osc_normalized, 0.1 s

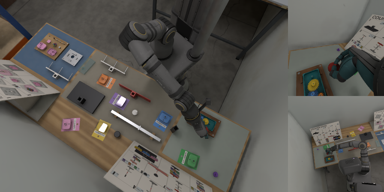R 238 482 897, -43 29 -86, 55 83 0, 0, tips 15 29 90, 16 47 92, 5 37 56. Base. Camera 493 375 1640, -20 -26 -95, -75 66 -2

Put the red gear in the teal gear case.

[-0.088, 0.011, -0.066, -0.004, 0.004, 0.037, 0.99, 0.000, 0.000, 0.000, 0.000, 0.000, 0.000, 0.000, 0.000, 0.000, 0.000, 0.000, 0.000]
